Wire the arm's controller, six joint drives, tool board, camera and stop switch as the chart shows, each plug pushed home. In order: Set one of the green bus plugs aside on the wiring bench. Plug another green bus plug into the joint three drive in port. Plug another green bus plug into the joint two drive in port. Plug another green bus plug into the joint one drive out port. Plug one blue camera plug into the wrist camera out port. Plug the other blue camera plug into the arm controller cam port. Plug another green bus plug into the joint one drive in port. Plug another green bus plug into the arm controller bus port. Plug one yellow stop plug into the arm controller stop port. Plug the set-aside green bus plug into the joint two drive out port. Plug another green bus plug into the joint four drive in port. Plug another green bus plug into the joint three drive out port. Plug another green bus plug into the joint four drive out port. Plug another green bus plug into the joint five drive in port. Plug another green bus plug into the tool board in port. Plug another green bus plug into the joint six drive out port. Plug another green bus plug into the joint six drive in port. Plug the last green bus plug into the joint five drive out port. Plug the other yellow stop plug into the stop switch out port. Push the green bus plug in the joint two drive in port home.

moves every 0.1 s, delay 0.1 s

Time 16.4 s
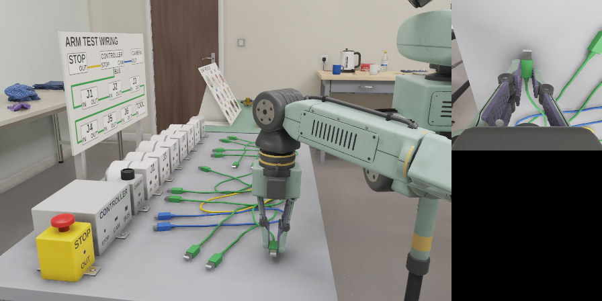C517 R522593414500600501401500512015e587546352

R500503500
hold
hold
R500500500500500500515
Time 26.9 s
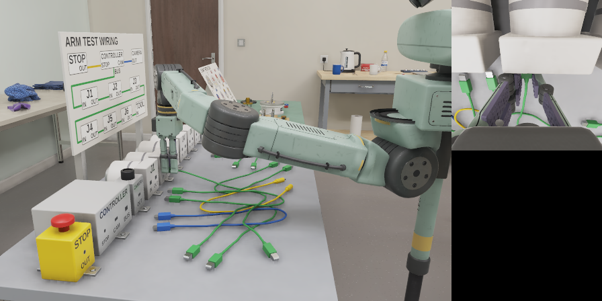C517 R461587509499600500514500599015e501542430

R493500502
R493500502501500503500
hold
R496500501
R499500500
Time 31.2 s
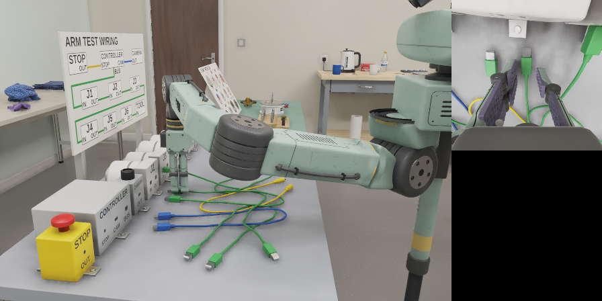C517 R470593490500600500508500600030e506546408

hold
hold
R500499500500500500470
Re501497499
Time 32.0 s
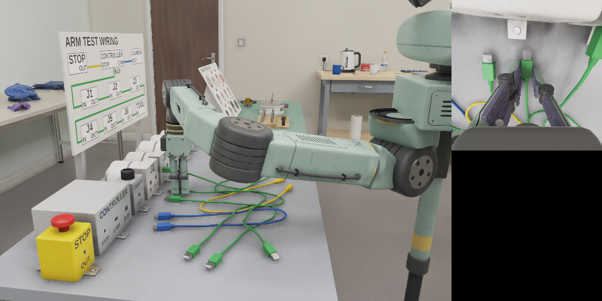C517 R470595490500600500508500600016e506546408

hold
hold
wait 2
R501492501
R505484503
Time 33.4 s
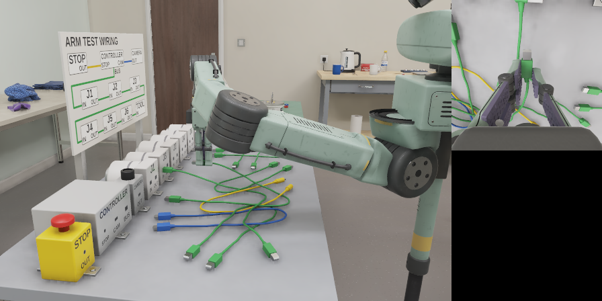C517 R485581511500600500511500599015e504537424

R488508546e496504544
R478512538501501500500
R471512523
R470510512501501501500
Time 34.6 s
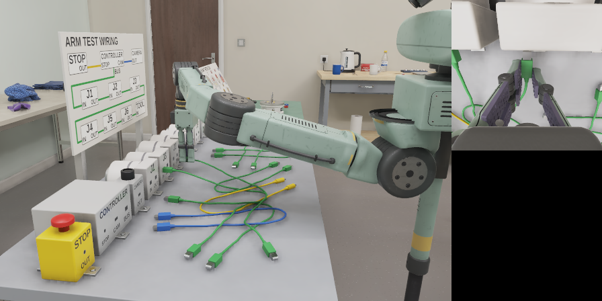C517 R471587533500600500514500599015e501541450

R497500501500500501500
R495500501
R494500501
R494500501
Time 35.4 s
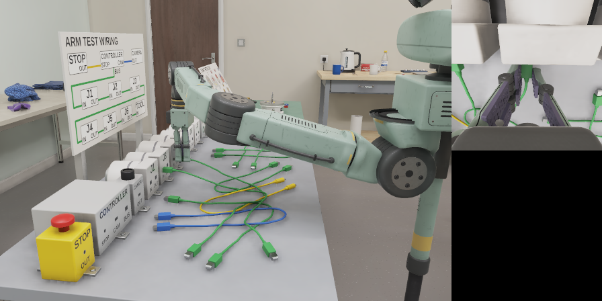C517 R467587534500600500514500599015e502542452

R488501502
R488501502
R491501502
Re501496500
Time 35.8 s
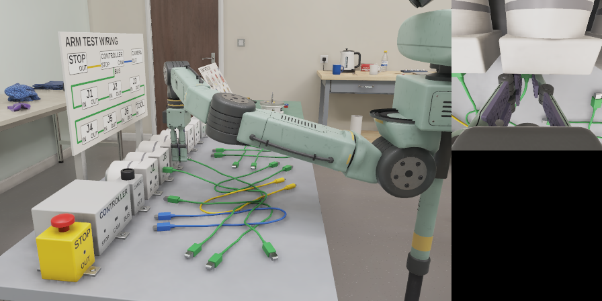C517 R465587534501600500514500599015e502542454

R495501501
R498501501
R499501500
R500501500
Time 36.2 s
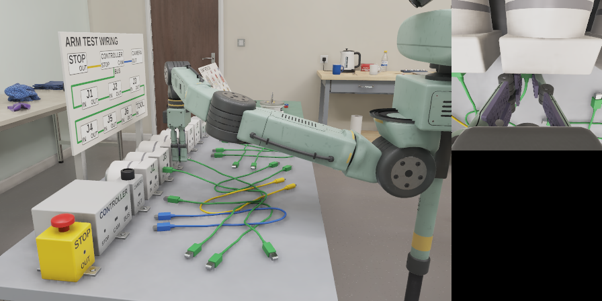C517 R465587534500600500514500599015e502541454

R500501500
hold
hold
R497501501500500502500
R495501501
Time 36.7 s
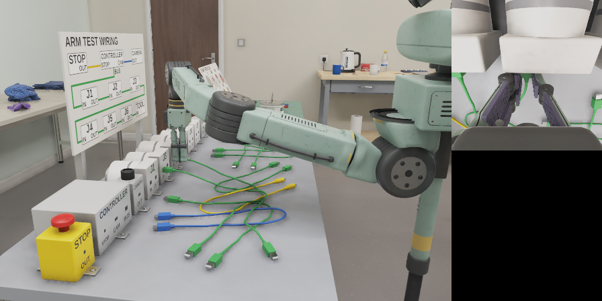C517 R465587534499600500514500599015e502541453

R493500501501500502500
R492500502501500502500
hold
R492501502
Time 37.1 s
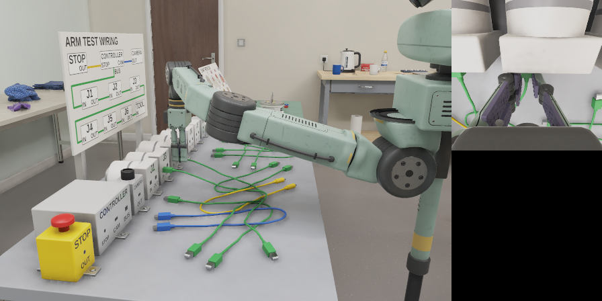C517 R465587534499600500514500599015e502541454

hold
hold
R495501501
R497501501
R499501500
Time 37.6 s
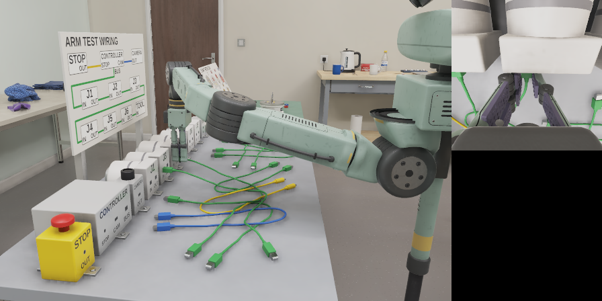C517 R465587534498600500514500599015e502541453

R500500500
R500500500
hold
hold
R500500500500500500515
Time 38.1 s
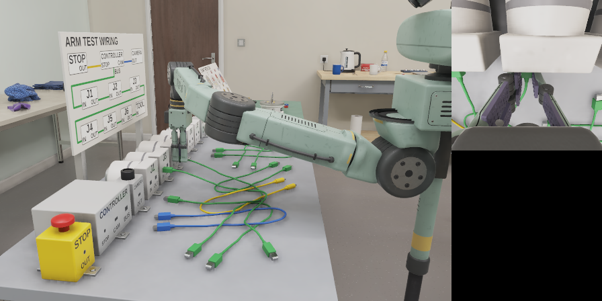C517 R465587534497600501514500599015e502541452

hold
hold
hold
hold
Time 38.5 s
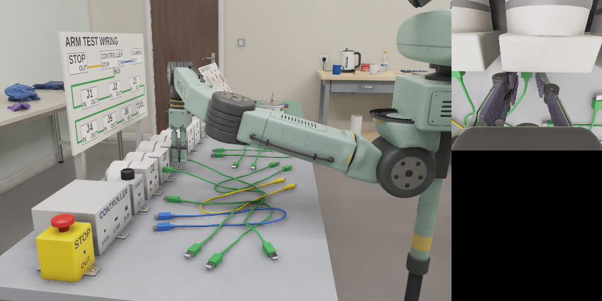C517 R465587534497600501514500599030e502541452

hold
R502495500
R505487499
R512479496
R523475491e503485485
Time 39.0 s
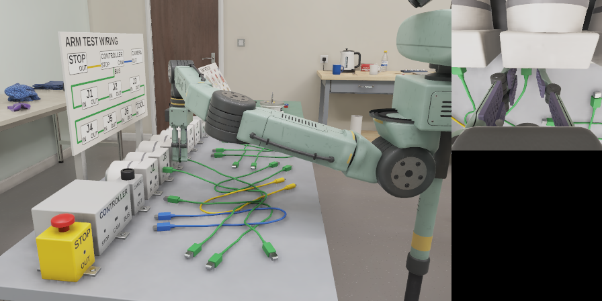C517 R466585534497600501514500599030e502540452

R524477479500501500500e503484473
R515483462500503499500e502488460
R503491449500504499500e502495451
R497496444499505498500e503501450
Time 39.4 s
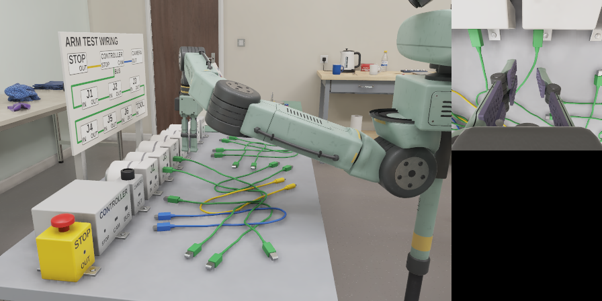C517 R474576526496600501516500599030e503535441

R495500445499505498500e505504453
R493502446499506498500e507506454
R493505445499506498500e509507454
R494507446499505498500e511508456
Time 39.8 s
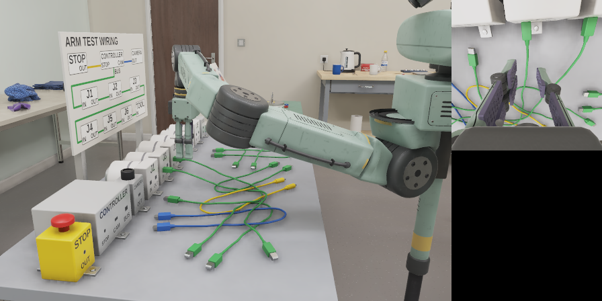C517 R472575503498600501523500597030e505535421

R494511450499504499500
R494513456499504499500
R496513466500503499500
R498512475500502499500
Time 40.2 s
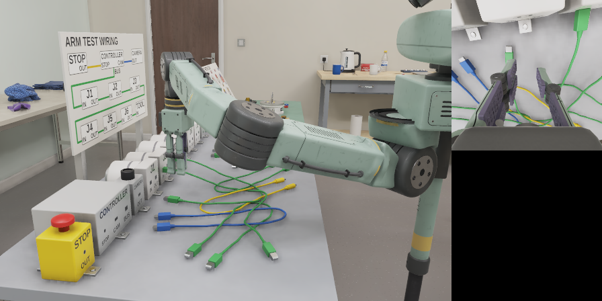C517 R470579482499600500530500596030e509540404

R498509485
R499504493
hold
hold
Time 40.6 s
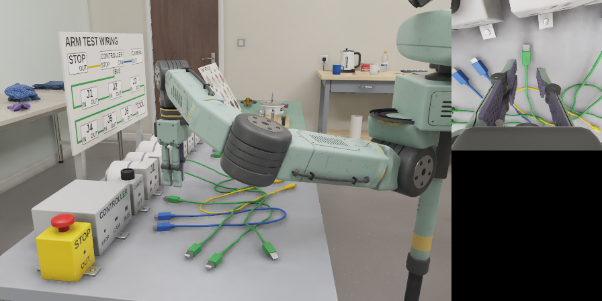C517 R469583475500600501531499595030e511543398

hold
R500508501e500500500
R500517500e500504498
R500524500500501500500
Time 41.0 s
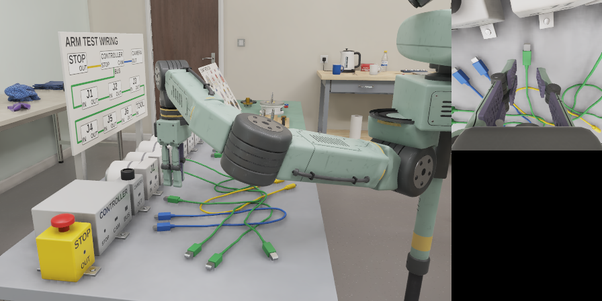C517 R469584475500600500531500595030e512543398

R500525500500501500500
R501521500
R500516500
R500508500
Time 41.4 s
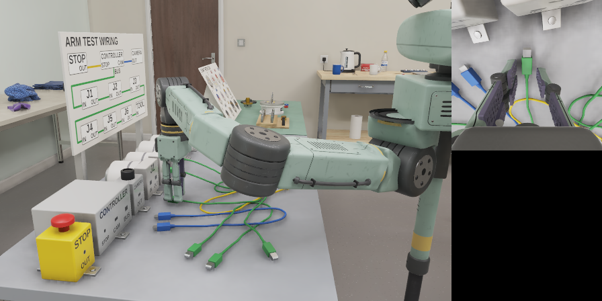C517 R469593475500600500532500595030e511548397

hold
R500500500
R500500500500500500470
hold
hold
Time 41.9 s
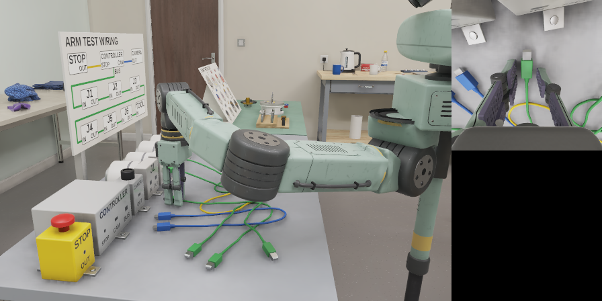C517 R469595475500600500532500595030e511549396

hold
hold
hold
hold
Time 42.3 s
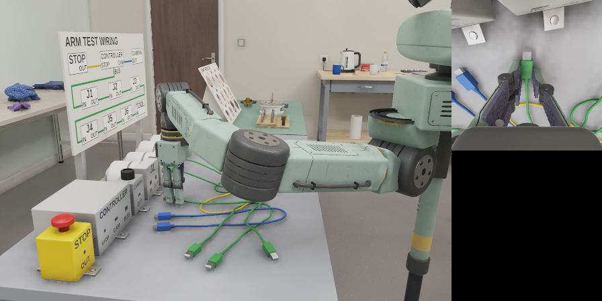C517 R469595475500600500532500595016e511549396

hold
hold
hold
R500491503
R501483508500498500500
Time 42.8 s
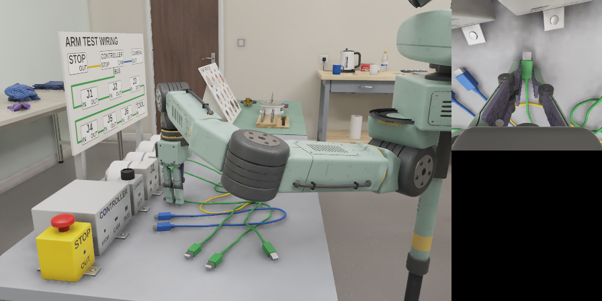C517 R469595475500600500532500595015e511549396

R502480522500493500500e494484518
R502483535500488500500
R497489537500488500500
R491494531500490500500
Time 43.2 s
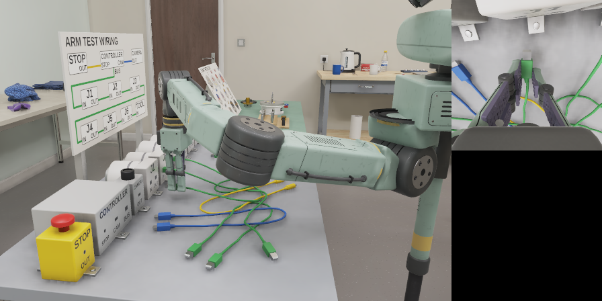C517 R470588485500600500521500598015e507543407

R486499518
R486501508
R491501501
hold
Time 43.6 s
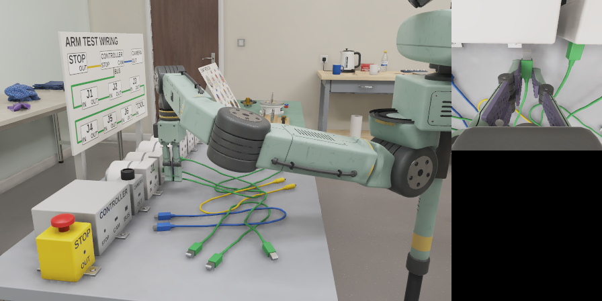C517 R465587492501600500515500599015e505543413

R500500500500500501500
R500500500
hold
hold
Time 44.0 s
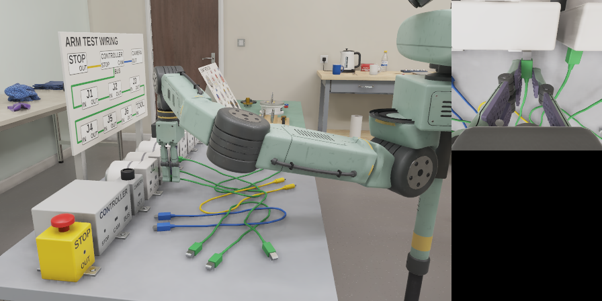C517 R464587492500600500515500599015e505543413

R499500500
R496500501500500501500
R494501502
R493501502
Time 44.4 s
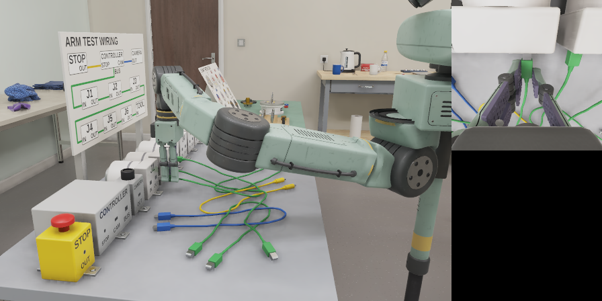C517 R463587492499600500515500599015e505543413

R494500501
R494499500
R493500501
R490500502e499496506
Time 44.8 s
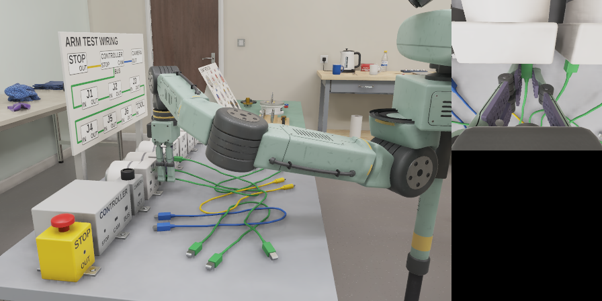C517 R461587492499600500515500599015e504544415

R489500502
R488500502
R489501502501499502500
hold
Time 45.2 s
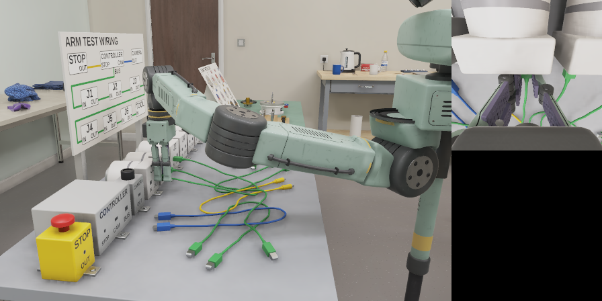C517 R459587493501600499515500599015e504543417

R494501501
R497501500
R499501500
R500501500
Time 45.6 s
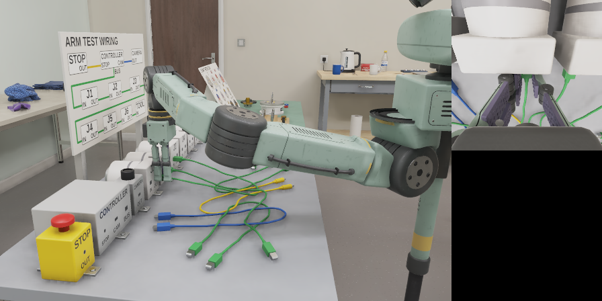C517 R459587493500600500514500599015e504543417

R501500500
hold
hold
R500500500500500500515
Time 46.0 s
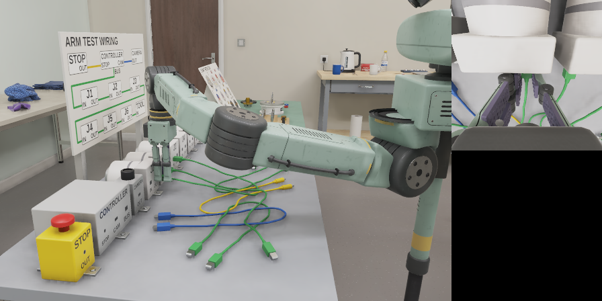C517 R459587493499600500514500599015e504543416

hold
hold
hold
hold
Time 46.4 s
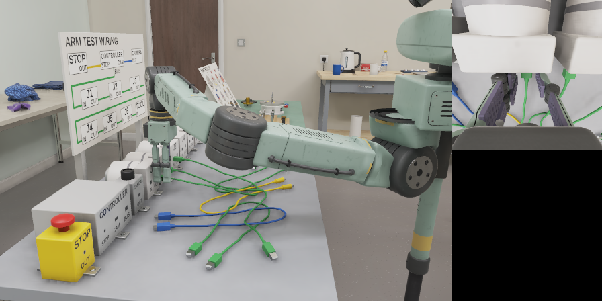C517 R459587493499600500514500599030e504543416

hold
R501498500
R504490499
R510481497
R521474491
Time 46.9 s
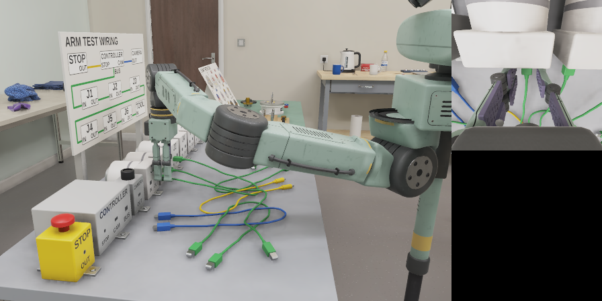C517 R460585493499600500514500599030e504542416

R528474482500498500500e513484477
R520481465500494499500e517488466
R508491450500490499500e519496460
R499500441500488499500e521502457
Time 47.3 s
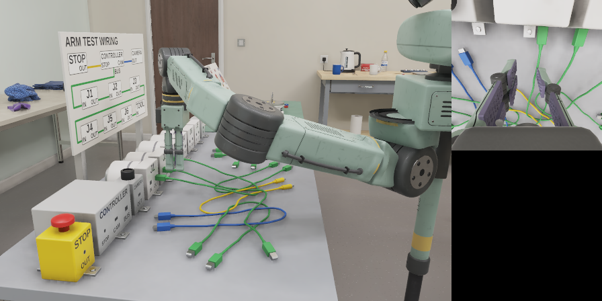C517 R468576483498600500509500600030e509537407

R497506441500487499500e522506459
R497511450499489498500e519509466
R498515458499492498500e516510473
R498516468499494499500e513509479
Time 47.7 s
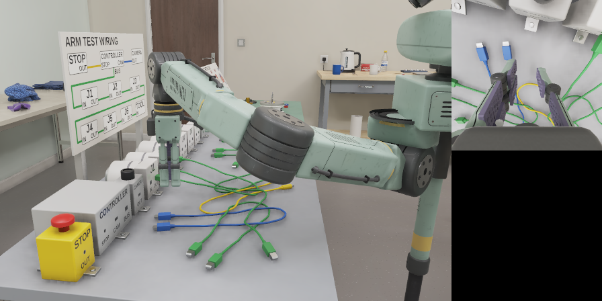C517 R468579460500600500492500600030e518539390

R498512478500496500500e509507486
R499506490
hold
R500500500
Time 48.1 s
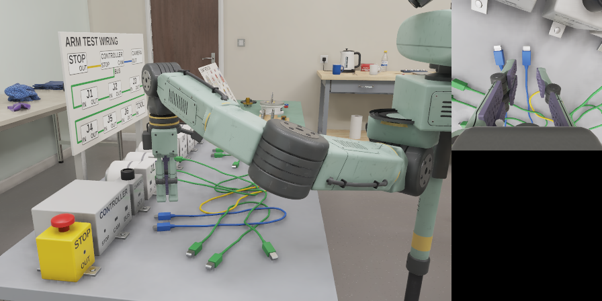C517 R467583452500600501488499599030e522542383

hold
R500502500
R500509500
R500516500
R500523500
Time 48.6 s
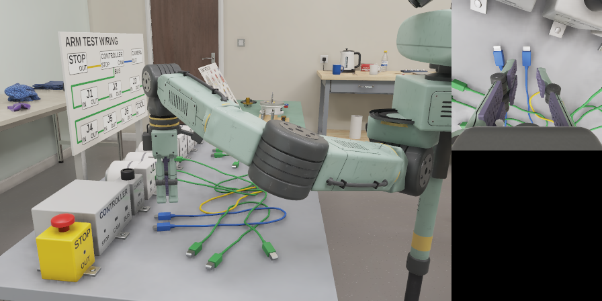C517 R467584452500600500488500599030e522543383

R500525501
R501521501
R500514500e501503498
R500507500e501500499
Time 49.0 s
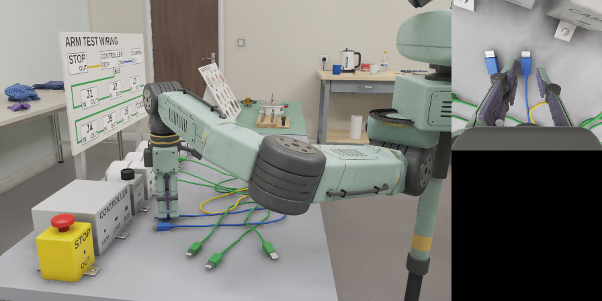C517 R467593453500600500488500599030e521548382

hold
R500500500500500500470
hold
hold
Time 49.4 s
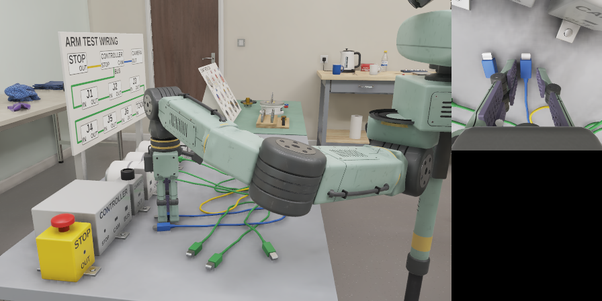C517 R467595453500600500488500599030e522548382

hold
hold
hold
hold
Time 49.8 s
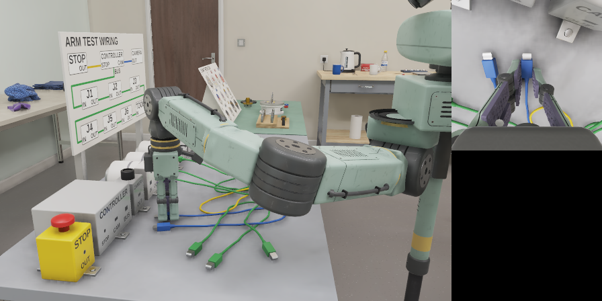C517 R467595453500600500488500599016e522548382

hold
R500493501
R499485504500502500500
R497480512500511500500
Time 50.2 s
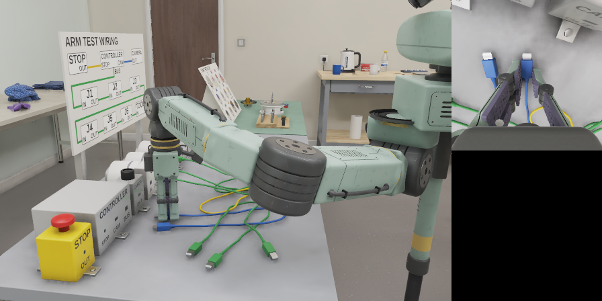C517 R467594453500600500488500599015e521548382

R494481520500519500500
R488487522499519500500
R483494519499514500500
R483499511500508500500e490498515
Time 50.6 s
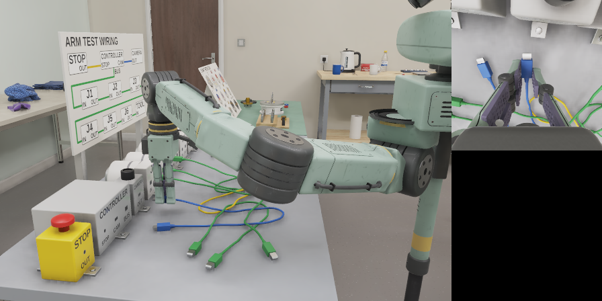C517 R464587459500600500508500600015e517546388

R486501505e495498508
R492500501
hold
hold
